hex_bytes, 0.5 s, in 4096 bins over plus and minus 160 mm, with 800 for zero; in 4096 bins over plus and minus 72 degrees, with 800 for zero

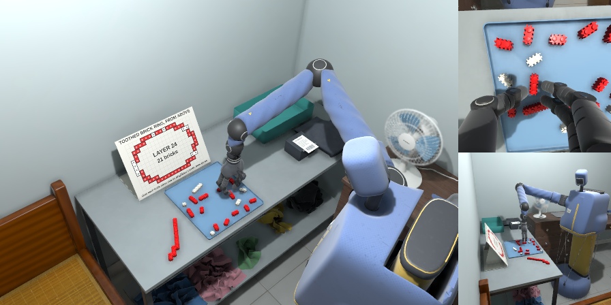R 56 1483 1312, -3 100 -3, -83 -4 -55, 23, tips 0 -24 177, 15 22 178, -15 22 178. Base. Camera 2320, 2 69 72, 100 -3 0

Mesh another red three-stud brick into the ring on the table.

7FB7FD892800800800D9A8008008008008008008008008008007FF7FF
